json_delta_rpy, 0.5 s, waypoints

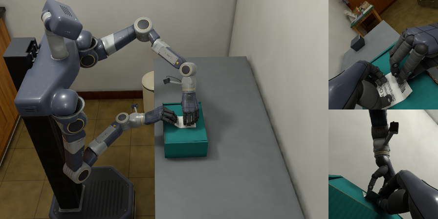R 490 -2 926, 88 0 -47, 47 0 88, 0, tips 15 39 124, 21 50 125, 4 51 125, -13 52 121, -28 49 109. L 545 -5 918, -1 -1 -100, -2 100 0, 29, tips 15 -25 124, 21 -69 126, 4 -69 125, -12 -69 121, -27 -72 109. Base. Camera 415 -1113 2044, 2 72 -69, 100 -3 0

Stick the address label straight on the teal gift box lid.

{"right": {"position": {"x": -0.7, "y": 0.1, "z": 1.5}, "rotation": {"roll": 0.0, "pitch": -0.1, "yaw": 0.0}, "thumb": {"thumb_x": 1.0, "thumb_y": 10.4, "thumb_z": -3.6}, "index": {"index_x": -0.9, "index_y": -7.3, "index_z": -2.9}, "middle": {"middle_x": 0.0, "middle_y": -1.9, "middle_z": -1.0}, "ring": {"ring_x": 0.1, "ring_y": -0.7, "ring_z": -0.3}, "little": {"little_x": 0.1, "little_y": 0.0, "little_z": 0.0}}, "left": {"position": {"x": -0.1, "y": 0.3, "z": -3.5}, "rotation": {"roll": 0.1, "pitch": 0.0, "yaw": 0.0}, "grip": 0.31, "thumb": {"thumb_x": -0.1, "thumb_y": 0.3, "thumb_z": 0.1}, "index": {"index_x": 1.0, "index_y": 0.1, "index_z": 0.0}, "middle": {"middle_x": 0.0, "middle_y": 0.0, "middle_z": -0.4}, "ring": {"ring_x": -0.1, "ring_y": -0.5, "ring_z": 0.1}, "little": {"little_x": -0.1, "little_y": -0.5, "little_z": 0.0}}}
